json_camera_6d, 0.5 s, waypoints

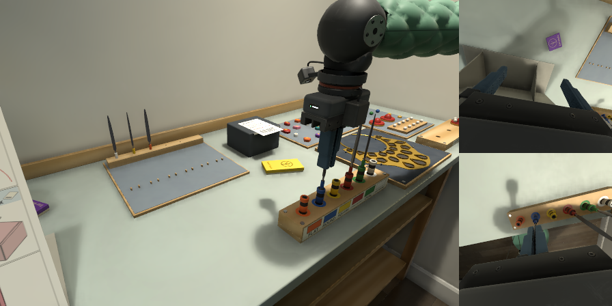R 171 13 467, 0 89 45, 81 -26 52, 4. L -426 -47 351, 1 90 44, 81 -26 52, 110. Base. Camera 349, -1 -90 -45
{"right": {"position": [0.171, 0.013, 0.467], "rotation": [-0.582, -0.361, 0.729, 0.813, -0.263, 0.519], "gripper": 0.004}, "left": {"position": [-0.426, -0.047, 0.351], "rotation": [-0.584, -0.357, 0.729, 0.812, -0.263, 0.521], "gripper": 0.110}, "base": [0.000, 0.000, 0.000]}

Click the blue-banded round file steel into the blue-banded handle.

{"right": {"position": [0.171, 0.024, 0.472], "rotation": [-0.582, -0.363, 0.728, 0.813, -0.262, 0.519], "gripper": 0.000}, "left": {"position": [-0.426, -0.047, 0.351], "rotation": [-0.584, -0.358, 0.729, 0.812, -0.263, 0.521], "gripper": 0.110}, "base": [0.000, 0.000, 0.000]}
